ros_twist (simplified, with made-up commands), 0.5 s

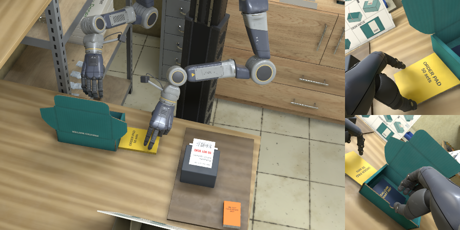R 451 -172 992, 14 13 -98, 87 46 18, 25, tips 15 27 124, 21 67 125, 4 67 125, -12 67 121, -28 69 109. L 465 48 896, 8 -21 -97, -96 -28 -2, 84, tips 15 2 125, 24 -90 128, 6 -104 125, -10 -43 56, -22 -42 51. Base. Camera 1413 524 2174, -62 -26 -74, -45 89 6

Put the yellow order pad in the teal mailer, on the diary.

right_twist: {linear: {x: 0.000, y: -0.001, z: 0.000}, angular: {x: 0.00, y: 0.00, z: 0.00}}
right_gripper: {position: 0.026}
right_thumb: {thumb_x: 0.000, thumb_y: 0.000, thumb_z: 0.000}
right_index: {index_x: 0.000, index_y: 0.000, index_z: 0.000}
right_middle: {middle_x: 0.000, middle_y: 0.000, middle_z: 0.000}
right_ring: {ring_x: 0.000, ring_y: 0.000, ring_z: 0.000}
right_little: {little_x: 0.000, little_y: 0.000, little_z: 0.000}
left_twist: {linear: {x: 0.021, y: -0.046, z: -0.008}, angular: {x: 0.41, y: 0.17, z: 0.03}}
left_gripper: {position: 0.096}
left_thumb: {thumb_x: -0.001, thumb_y: 0.021, thumb_z: -0.004}
left_index: {index_x: -0.001, index_y: -0.029, index_z: -0.008}
left_middle: {middle_x: 0.002, middle_y: -0.004, middle_z: -0.003}
left_ring: {ring_x: 0.001, ring_y: 0.004, ring_z: 0.017}
left_little: {little_x: 0.001, little_y: 0.005, little_z: 0.014}
cmd_vel: {linear: {x: 0.000, y: 0.000}, angular: {z: 0.000}}
